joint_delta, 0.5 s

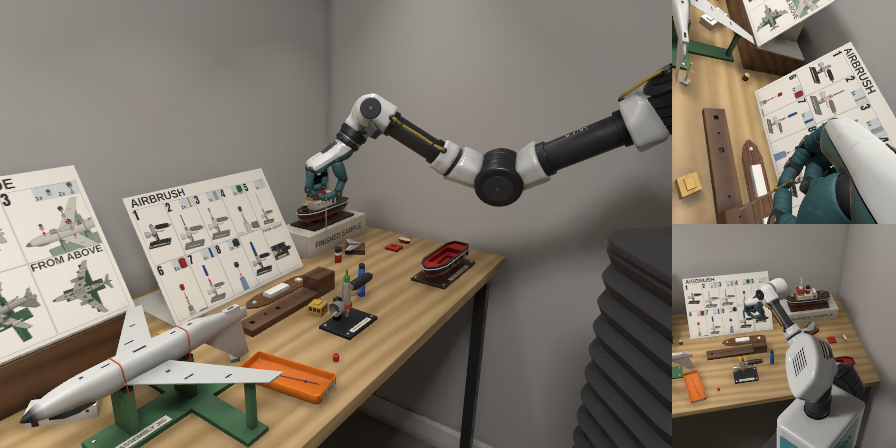R joints 49 29 71 34 -86 -18, 614 -439 247, 1 0 -100, 99 17 0, 0, tips 18 37 106, 19 52 108, 7 44 69, -10 41 61, -21 40 55. Torso joints 399. Base. Camera 641 625 538, -5 -95 -31, -100 5 0

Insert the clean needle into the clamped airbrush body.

R444464687598367447500t500503499i501497498m500500499r500501498l500500499 B500500500
